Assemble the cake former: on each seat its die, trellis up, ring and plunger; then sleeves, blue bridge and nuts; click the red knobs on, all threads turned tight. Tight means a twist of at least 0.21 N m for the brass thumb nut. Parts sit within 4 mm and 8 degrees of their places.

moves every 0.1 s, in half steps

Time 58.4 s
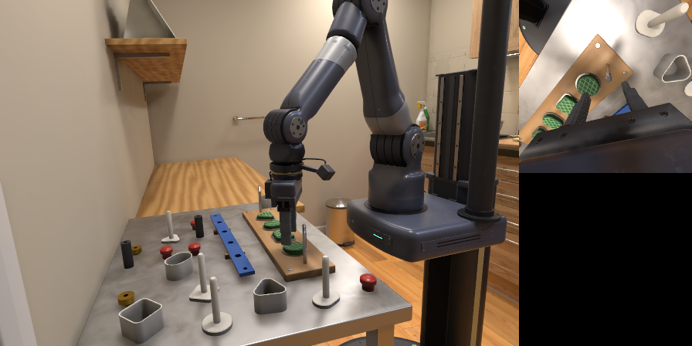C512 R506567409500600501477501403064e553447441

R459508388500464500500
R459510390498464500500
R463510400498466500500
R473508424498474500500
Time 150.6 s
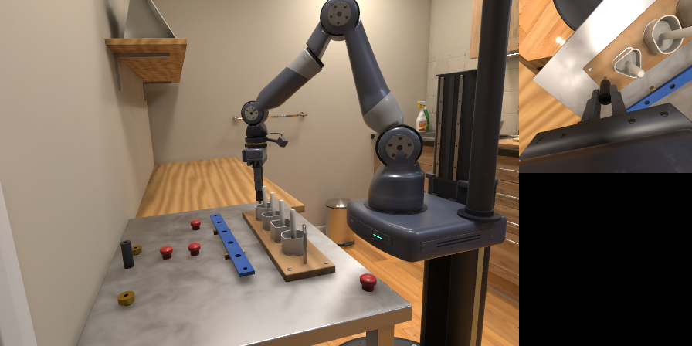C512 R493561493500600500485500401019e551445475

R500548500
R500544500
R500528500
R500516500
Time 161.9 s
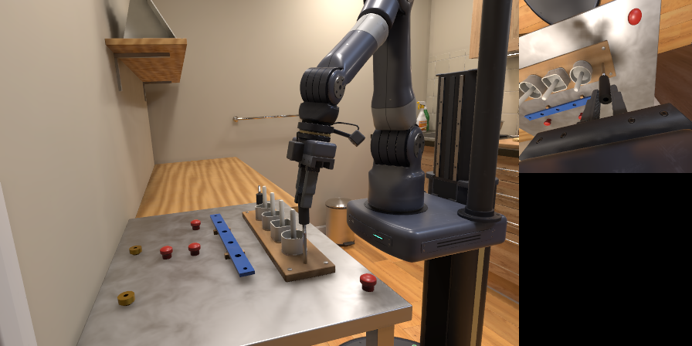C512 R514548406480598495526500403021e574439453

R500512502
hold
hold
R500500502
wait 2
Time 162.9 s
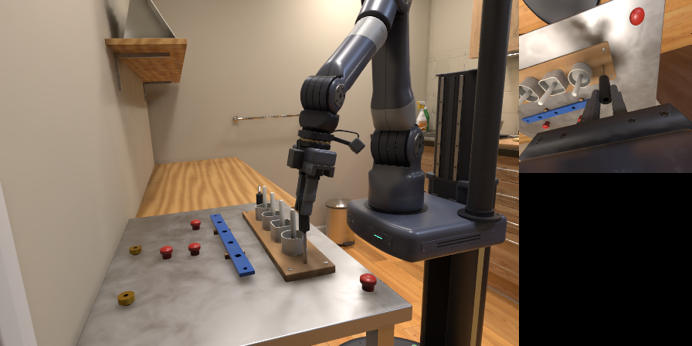C512 R514552406480598495526500403021e572439452

R498518500
R498512500
R500504502
hold
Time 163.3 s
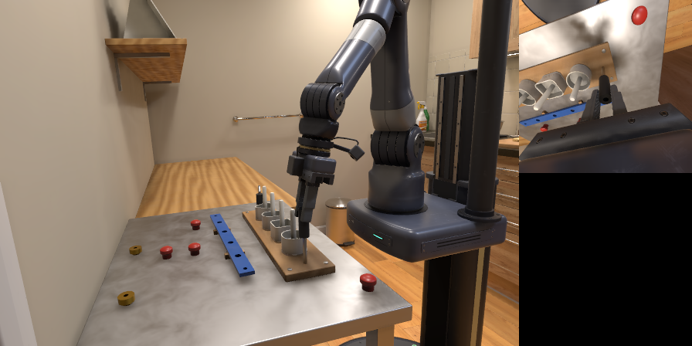C512 R514555406480598495526500403021e571440450

hold
hold
R500512502
R500526502
R500540502
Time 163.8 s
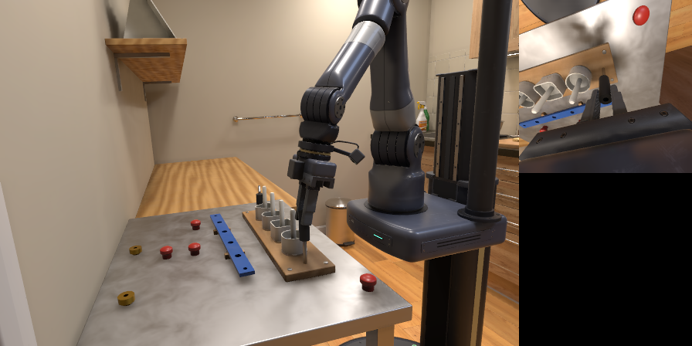C512 R514558406480598495526500403021e569440449

R500546502
R500548502
R500542502
R500530502
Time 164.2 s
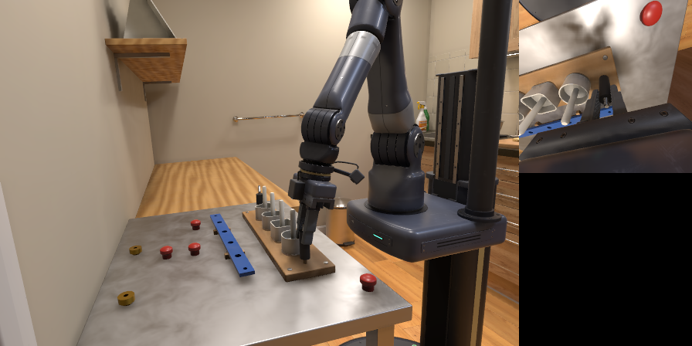C512 R514568406480598495526500403021e563443443

R500516502
hold
hold
R500500502500500500510
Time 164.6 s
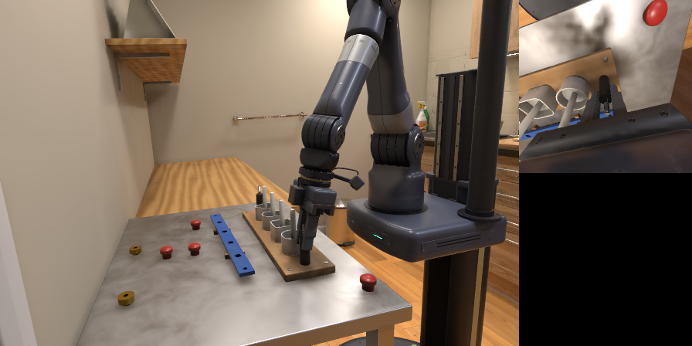C512 R514570406480598495526500403021e562444441

hold
hold
hold
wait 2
R500484500
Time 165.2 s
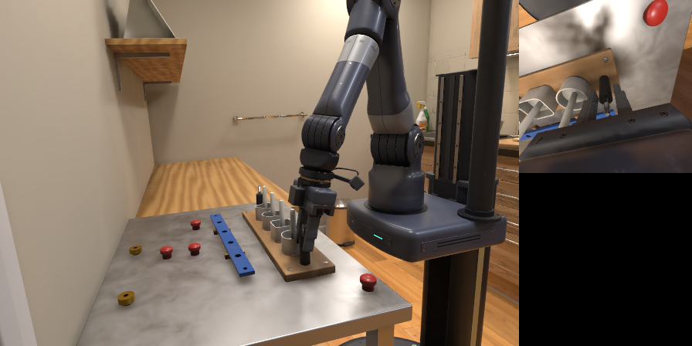C512 R514570406480598495526500403031e561444441

R500464500
R500436502
R501418504
R495412507500504498500
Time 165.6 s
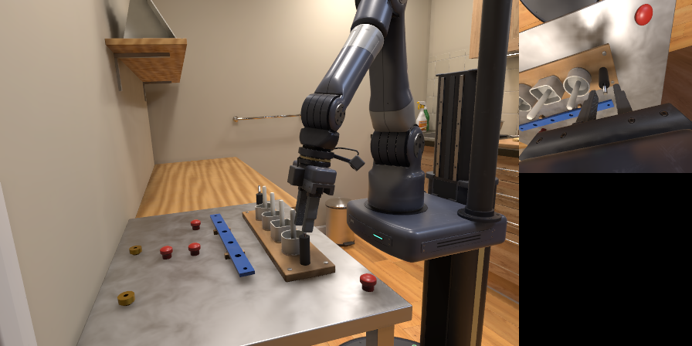C512 R514560406480598495526500403031e569440449

R488420511500512498500
R470454529501530496500
R451492548501548494516
R432526562500564492500
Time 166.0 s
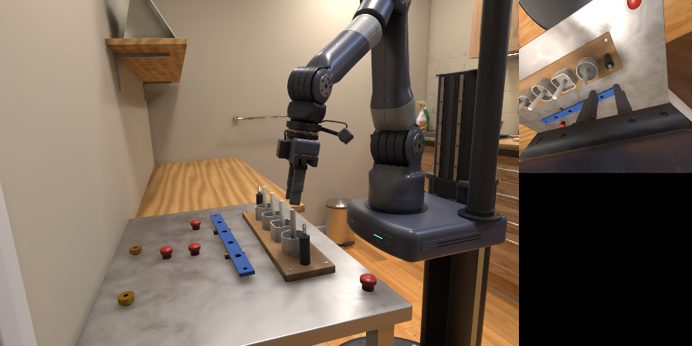C512 R508548412483598499505500400032e572439453

R423544570500574490500
R422552573497580488500
R420554575496582491500
R422552573496578493500
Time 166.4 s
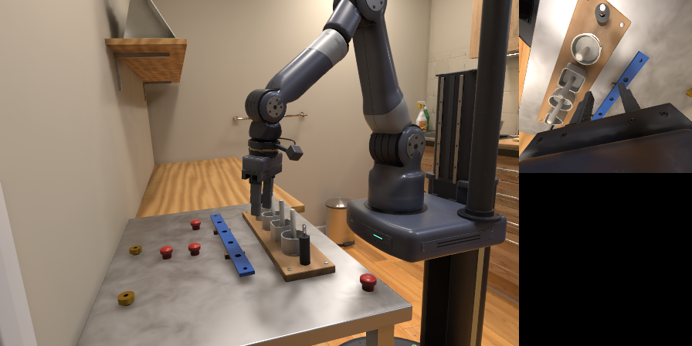C512 R493557425491600504455500411047e554444450

R421552571494578493500
R423550568492576493500
R430546563493570495500
R447534547496554499500
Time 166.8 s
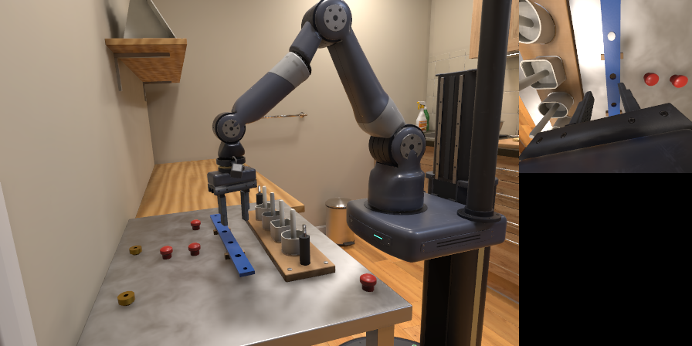C512 R477568440500600502413501450047e536453454

R466522530496534501500
R485510514498516500500
hold
hold
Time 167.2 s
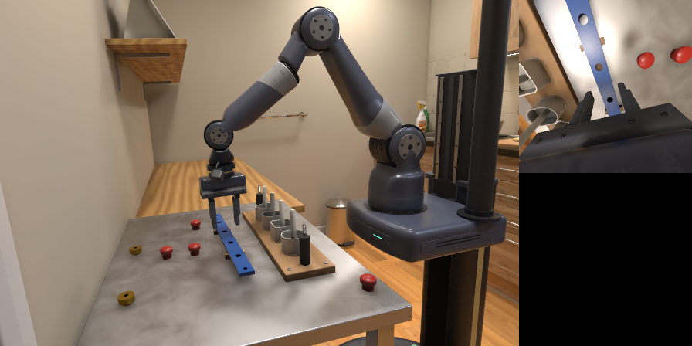C512 R470572446501600500404501471047e531456456

hold
hold
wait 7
R502512502500502500500
R502526502
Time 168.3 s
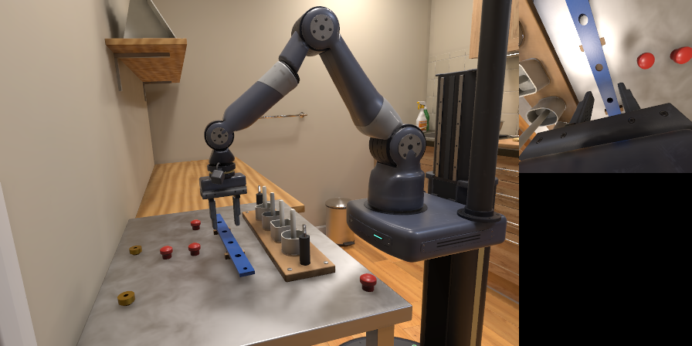C512 R470572446500600500404500471047e531457455

R502538502
R500540502
R502534502
R502520500
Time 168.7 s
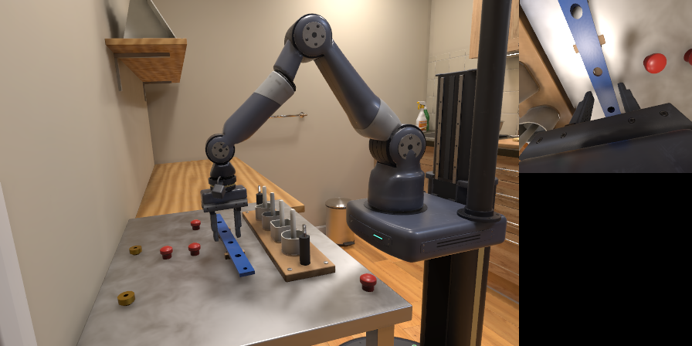C512 R470581446501600500404501471047e527460455

R502508500
hold
hold
R500498502500500500460
